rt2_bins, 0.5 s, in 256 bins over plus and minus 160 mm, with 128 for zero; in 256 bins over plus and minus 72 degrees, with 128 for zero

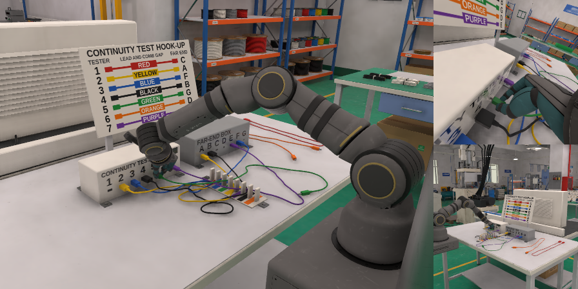R 640 63 39, 44 3 -90, 6 -100 0, 0, tips 13 30 104, 14 48 105, 5 38 53. Base. Camera -137 670 525, 63 -68 -37, -72 -69 3

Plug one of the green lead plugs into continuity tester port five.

0 135 131 128 128 128 126 255 128 128 128 128 128 129 128 128 128 128 128 128
